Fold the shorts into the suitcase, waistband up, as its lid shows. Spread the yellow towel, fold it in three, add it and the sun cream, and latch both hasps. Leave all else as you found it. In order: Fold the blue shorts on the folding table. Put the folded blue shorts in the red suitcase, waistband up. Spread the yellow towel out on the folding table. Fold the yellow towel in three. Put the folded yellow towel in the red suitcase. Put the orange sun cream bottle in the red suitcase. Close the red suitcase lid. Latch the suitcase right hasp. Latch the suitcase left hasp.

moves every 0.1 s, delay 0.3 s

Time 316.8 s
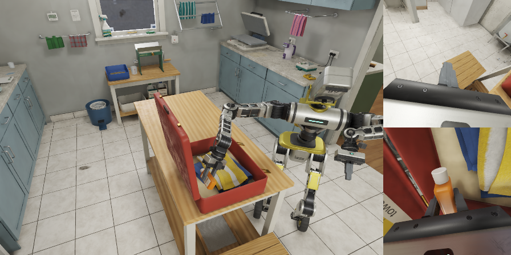C534 R512717455461585465580550533031e550668545 L671696436473558423406500533000e752639462

R499503499
R498508497
R497512496
R496513495
R496514495
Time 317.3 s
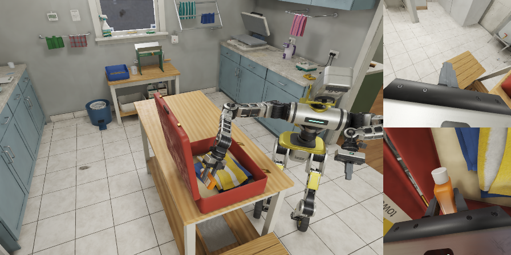C534 R512718455461585465580550533031e550669544 L671696436473558423405500533000e752639462

R496516495e502501492
R495516495
R495515494
R496515495
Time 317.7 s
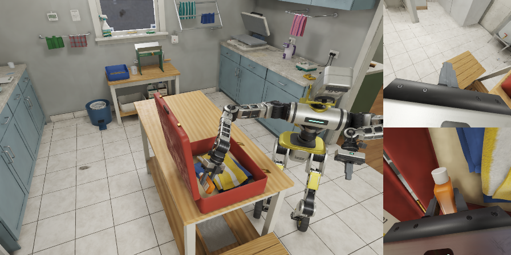C534 R510724453461585465580550533031e550671542 L671696436473558423405500533000e752639462

R497514495
R497512496
R497509497
R499505499
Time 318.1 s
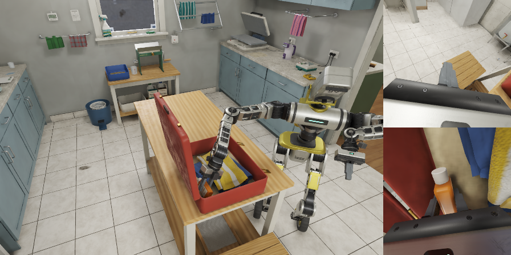C534 R508732450461585465580550533031e551673537 L671696436473558423405500533000e752639462

R500501500
hold
hold
R500500500500500500512
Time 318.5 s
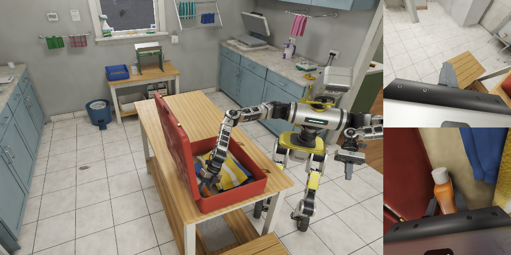C534 R507735449461585465580550533031e552674535 L671696436473558423406500533000e752639462

R501499501
R502496502
R502493503
R504490504
R506489504
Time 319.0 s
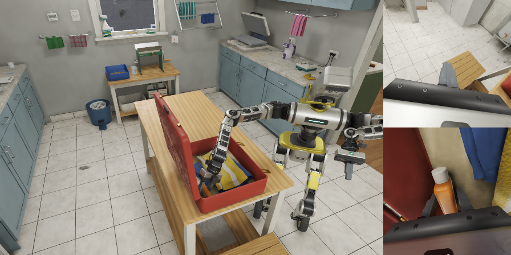C534 R507735449461585465580550533043e552674536 L671696436473558423405500533000e752639462

R506488505
R506486506
R508484507
R509481507
